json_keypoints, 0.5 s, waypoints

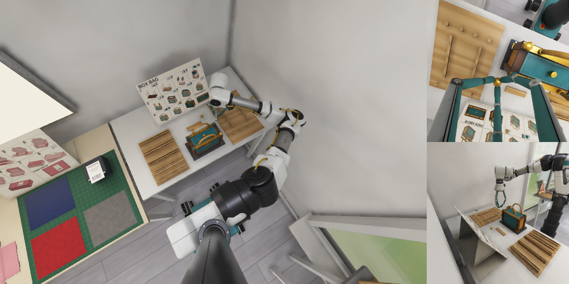R 484 -323 162, 1 0 -100, 17 99 0, 14, tips 0 -14 198, 10 7 198, -13 6 199. Base. Camera 31 -39 1118, 31 -18 -93, -50 -87 0
{"arm": {"points": [482.9, -323.4, 281.7, 480.7, -339.8, 161.7, 486.4, -306.1, 161.8], "thumb": [0.0, -13.9, 198.0], "index": [10.2, 6.8, 198.1], "middle": [-12.8, 6.3, 198.6]}, "base": [0.0, 0.0, 0.000]}

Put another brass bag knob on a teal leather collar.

{"arm": {"points": [481.6, -283.2, 289.0, 481.0, -292.4, 168.9, 481.1, -272.4, 169.1], "thumb": [0.0, -6.2, 195.3], "index": [-0.6, 1.6, 194.2], "middle": [-0.5, -0.5, 193.9]}, "base": [-0.1, 0.0, 0.000]}
